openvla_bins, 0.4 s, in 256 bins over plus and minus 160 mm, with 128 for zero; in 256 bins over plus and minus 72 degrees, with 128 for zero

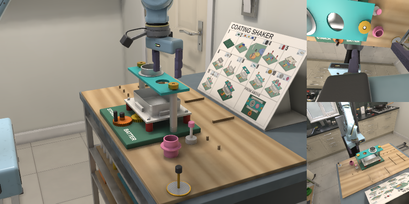R 12 -95 966, 2 92 38, 66 28 -70, 72. Camera 1367, -2 -93 -38

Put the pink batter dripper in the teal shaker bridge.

138 195 100 127 113 121 255
